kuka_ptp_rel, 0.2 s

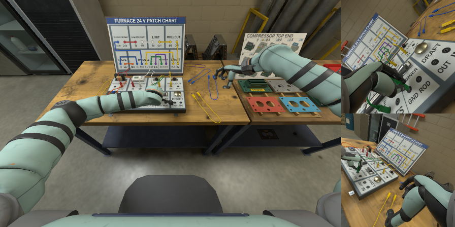R joints 60 71 -47 96 110 -63 39, 549 -232 218, -12 35 -93, 94 33 1, 36, tips 12 6 95, 13 73 95, 5 36 63. L joints 68 34 -71 90 47 -85 104, 581 66 73, 18 5 -98, -98 0 -18, 0, tips 10 -34 103, 21 -44 105, 4 -47 105. Torso joints 273. Base. Head 0 49. Camera 115 -1 572, 59 0 -81, 0 -100 0

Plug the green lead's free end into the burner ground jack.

L: PTP_REL {A1 -0.01, A2 0.07, A3 0.01, A4 -0.03, A5 -0.02, A6 0.12, A7 -0.09}
L: SET_thumb({thumb_x -7.6, thumb_y 33.0, thumb_z 20.5})
L: SET_index({index_x 6.8, index_y -20.7, index_z 10.8})
L: SET_middle({middle_x -0.2, middle_y -17.3, middle_z 11.1})
